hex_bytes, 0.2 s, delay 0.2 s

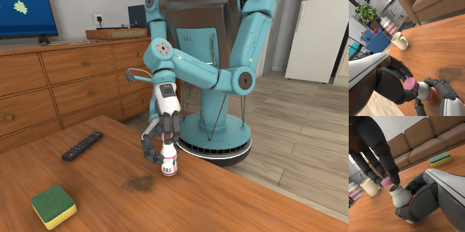R -28 334 450, 59 34 -73, -78 0 -63, 36, tips 15 22 124, 20 74 125, 3 72 125. L -25 270 446, -1 100 0, -36 -1 93, 25, tips 16 -26 124, 24 -66 125, 6 -66 125. Camera 837, -1 43 90, 100 3 0

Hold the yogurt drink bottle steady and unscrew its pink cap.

8017FF801800800800C638008008008008008008008008007FE7FF800800800800E66800800800800800800800800800
